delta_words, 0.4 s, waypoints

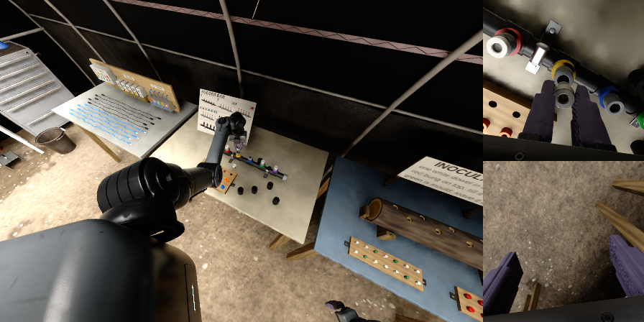R 343 794 -141, 0 100 0, -29 0 96, 94. L -19 762 641, 0 100 1, 99 0 -14, 22. Base. Head 73 55. Camera 1719, 0 82 58, 100 0 0

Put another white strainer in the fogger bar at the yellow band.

R away 1 L down 6 away 1 tipaway 0 close 22 B500500500
